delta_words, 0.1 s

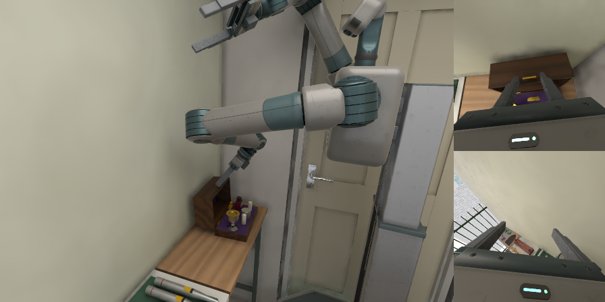R -68 -114 703, -77 42 -47, -25 48 84, 128. L -14 458 1074, -56 81 17, 30 0 96, 58. Camera 661, 1 28 96, 100 -3 0

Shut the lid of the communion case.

L left 4 down 12 away 2 tipaway 1
